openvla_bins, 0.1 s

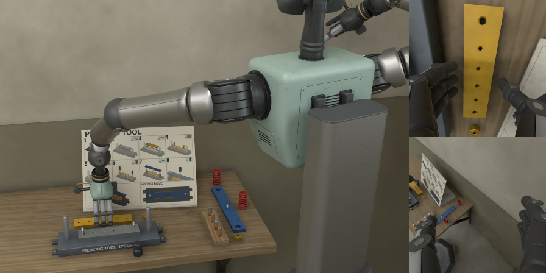R 420 -350 1963, -63 37 68, 51 -46 72, 126, tips 0 -75 145, 23 74 147, 0 74 147, -23 74 147. L -358 280 2005, -2 91 41, -19 -40 90, 62, tips 0 41 145, 23 -39 147, 0 -39 147, -23 -39 147. Base. Camera 1106, 1 -91 -41

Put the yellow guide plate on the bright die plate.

128 128 128 128 128 128 255 128 128 128 128 128 128 128 128 128 128 128 128 128 131 130 128 128 128 128 128 128 128 128 128 128 128 128 128 128 128 128 128 128 128
